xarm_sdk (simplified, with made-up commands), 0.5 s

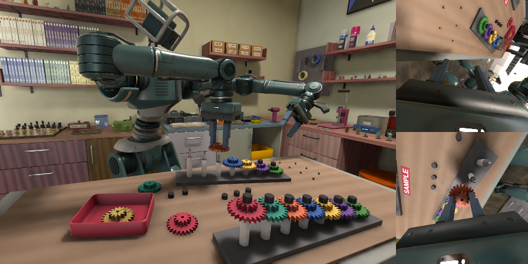R 449 -155 130, 0 1 -100, -100 8 0, 32. L 585 181 136, -33 -59 -74, -38 -64 67, 60. Base. Camera 697 -660 278, -53 82 -20, 84 55 2
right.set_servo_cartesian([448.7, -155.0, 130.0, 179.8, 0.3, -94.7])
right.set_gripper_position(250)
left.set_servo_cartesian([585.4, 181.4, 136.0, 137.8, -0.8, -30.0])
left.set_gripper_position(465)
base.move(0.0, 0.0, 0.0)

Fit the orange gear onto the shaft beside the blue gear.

right.set_servo_cartesian([446.8, -148.7, 120.4, 180.0, 0.5, -95.0])
right.set_gripper_position(3)
left.set_servo_cartesian([585.3, 180.9, 135.9, 137.9, -0.7, -30.0])
base.move(0.0, -0.2, 0.0)
